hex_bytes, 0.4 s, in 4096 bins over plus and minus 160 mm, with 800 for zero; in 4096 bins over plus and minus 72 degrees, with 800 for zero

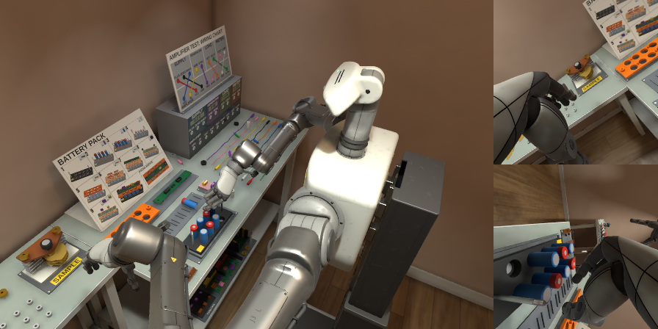R -91 911 925, -68 73 2, -8 -5 -100, 19, tips 14 26 134, 16 75 135, 7 47 76, -11 43 70. L -274 766 522, 0 100 0, 89 0 -46, 104, tips 9 10 133, 25 -112 135, 7 -113 135, -11 -113 131. Base. Camera 1013, 3 62 79, 100 -5 0

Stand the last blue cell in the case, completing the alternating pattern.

6E26D69278689B288CCF68008008008008008007F47FA826800800800800800800800800800000800800800800800800800800800800800800800800800
